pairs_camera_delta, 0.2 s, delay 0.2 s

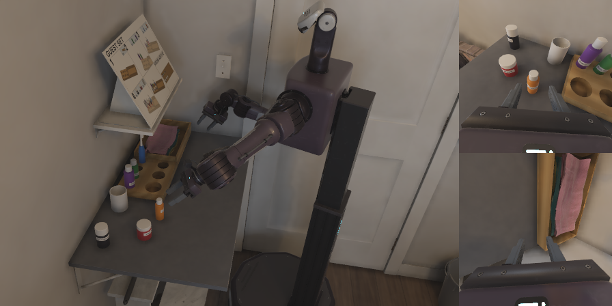R -119 -132 1995, -57 53 63, -81 -50 -31, 45. L -221 165 1597, -80 57 16, -24 -57 79, 55. Base. Camera 1160, 7 -82 -57

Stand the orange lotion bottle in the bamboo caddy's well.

R: position x=+0 y=+0 z=+0 rotation rx=+0.0 ry=+0.0 rz=+0.0 | L: position x=-1 y=+6 z=-2 rotation rx=+0.2 ry=-1.0 rz=-0.7 | base forward=+0 left=+0 turn_left=+0.0
